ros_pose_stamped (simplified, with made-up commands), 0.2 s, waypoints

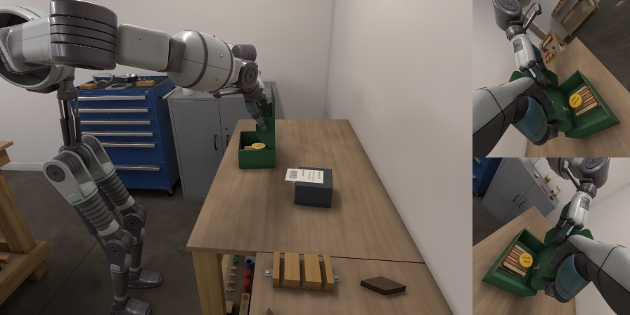R 738 -74 174, 33 -1 -94, 15 99 4, 26, tips 21 37 152, 30 81 153, 6 85 154. L 734 86 175, 33 3 -94, -20 98 -4, 25, tips 22 -37 152, 30 -81 153, 6 -84 154. Base. Camera 732 -1095 559, -9 89 -45, 100 7 -6
right_pose: {position: {x: 0.7376, y: -0.0741, z: 0.1745}, orientation: {x: 0.076, y: 0.983, z: 0.007, w: 0.168}}
right_gripper: {position: 0.0260}
right_thumb: {thumb_x: 0.0211, thumb_y: 0.0366, thumb_z: 0.1521}
right_index: {index_x: 0.0298, index_y: 0.0810, index_z: 0.1530}
right_middle: {middle_x: 0.0058, middle_y: 0.0851, middle_z: 0.1537}
left_pose: {position: {x: 0.7337, y: 0.0862, z: 0.1747}, orientation: {x: -0.100, y: 0.981, z: -0.003, w: 0.168}}
left_gripper: {position: 0.0248}
left_thumb: {thumb_x: 0.0217, thumb_y: -0.0372, thumb_z: 0.1519}
left_index: {index_x: 0.0295, index_y: -0.0811, index_z: 0.1534}
left_middle: {middle_x: 0.0059, middle_y: -0.0836, middle_z: 0.1535}
base: {forward: 0.0000, left: 0.0000, turn_left: 0.000}

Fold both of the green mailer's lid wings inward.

right_pose: {position: {x: 0.7384, y: -0.0720, z: 0.1739}, orientation: {x: 0.091, y: 0.982, z: -0.012, w: 0.166}}
right_gripper: {position: 0.0204}
right_thumb: {thumb_x: 0.0221, thumb_y: 0.0422, thumb_z: 0.1511}
right_index: {index_x: 0.0298, index_y: 0.0784, index_z: 0.1532}
right_middle: {middle_x: 0.0058, middle_y: 0.0836, middle_z: 0.1531}
left_pose: {position: {x: 0.7343, y: 0.0837, z: 0.1743}, orientation: {x: -0.118, y: 0.979, z: 0.016, w: 0.166}}
left_gripper: {position: 0.0185}
left_thumb: {thumb_x: 0.0223, thumb_y: -0.0432, thumb_z: 0.1508}
left_index: {index_x: 0.0295, index_y: -0.0785, index_z: 0.1534}
left_middle: {middle_x: 0.0059, middle_y: -0.0820, middle_z: 0.1535}
base: {forward: -0.0002, left: -0.0001, turn_left: 0.000}
